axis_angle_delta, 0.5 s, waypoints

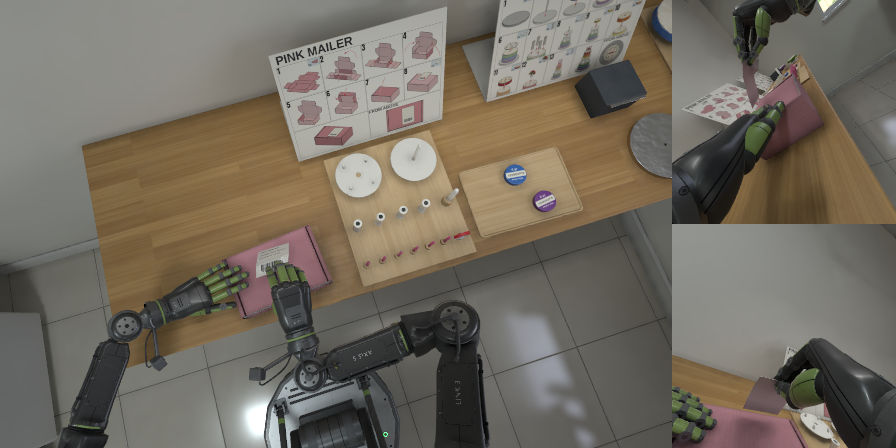R 518 -37 182, 82 14 -56, 58 -17 80, 0, tips 15 40 123, 21 48 125, 3 53 125, -12 48 119, -27 49 109. L 520 125 21, 8 -38 -92, -16 91 -39, 30, tips 55 -104 75, 27 -144 97, 4 -154 101, -18 -145 97, -40 -124 84. Base. Camera 386 -142 1050, 22 -6 -97, -30 -95 0

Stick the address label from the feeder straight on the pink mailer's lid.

right position: 0.2 0.0 0.7; rotation: -0.05 -0.50 0.86 0.8; thumb: 0.6 2.7 -1.3; index: -0.3 -2.5 -1.5; middle: 0.1 -0.6 -0.3; ring: 0.0 0.0 0.0; little: 0.0 0.1 0.1
left position: -0.1 0.2 -0.8; rotation: 0.90 0.44 0.00 2.2; gripper: 1.5; thumb: 0.0 0.0 0.0; index: 0.0 0.2 0.2; middle: 0.0 0.6 0.7; ring: -0.1 0.4 0.4; little: 0.1 0.1 0.1
base: 0.0 0.0 0.0
